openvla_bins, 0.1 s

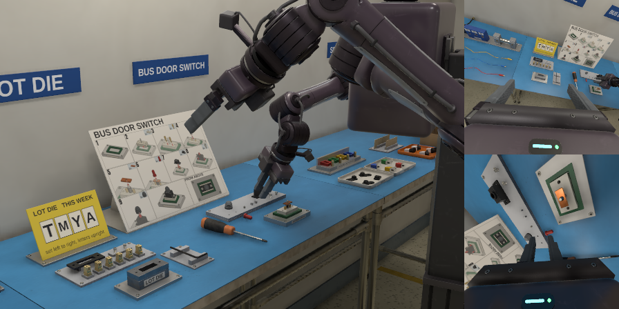R 83 103 1617, -40 77 50, 38 64 -67, 24. L -29 -70 955, -55 48 68, 59 -36 72, 110. Base. Camera 1510, 0 -97 -26

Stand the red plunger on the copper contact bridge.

125 130 128 115 154 151 56 128 128 128 128 128 128 255 128 128 128
